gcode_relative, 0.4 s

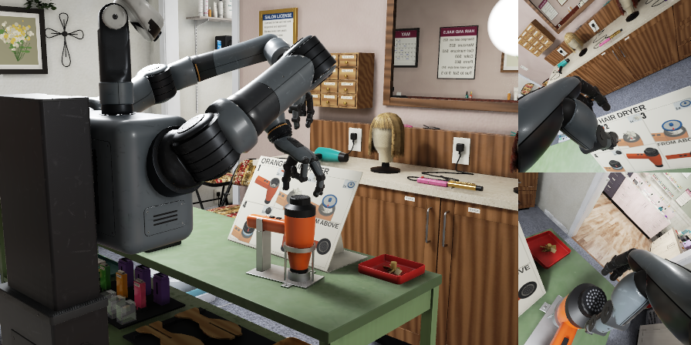R 540 -76 1072, 0 1 -100, 9 -100 -1, 80, tips 16 -2 123, 28 93 125, 6 95 125, -13 40 64. L 712 63 1218, 0 0 -100, -98 -21 0, 23, tips 17 -19 123, 26 -74 125, 6 -44 75, -13 -40 67. Base. Camera -611 -954 1373, 73 66 -18, 67 -75 0

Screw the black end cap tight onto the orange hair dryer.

T1 G91 G1 X-9.7 Y-48.5 Z45.4 A0.0 B0.0 C0.0 S80.9
T1 M100 (middle) 0.0 -1.0 0.1
T1 M100 (ring) 0.3 0.0 1.0
T2 G91 G1 X0.0 Y0.0 Z0.0 A0.0 B0.0 C0.0 S23.9
